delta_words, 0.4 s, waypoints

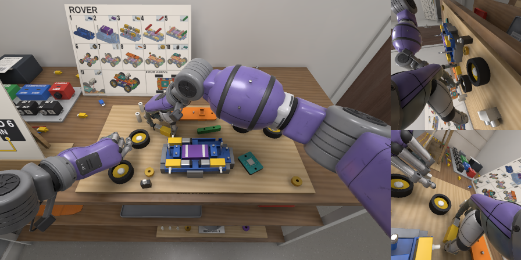R -102 419 360, 0 100 0, -90 0 44, 42, tips 15 8 125, 15 85 126, 7 43 74, -10 40 66. L -218 381 271, -22 50 84, -97 0 -26, 47, tips 15 -4 124, 15 -89 125, 6 -44 74, -10 -40 66. Base. Head 0 50. Camera 1255, 0 77 64, 100 0 0

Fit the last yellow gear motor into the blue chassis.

R right 32 up 38 near 15 tipnear 2 ccw 6 tipleft 1 close 18t502532495i503468494m500500495r500500495 L right 1 away 1 tipaway 0 close 1t500500500m500500500r500500500 B500500500
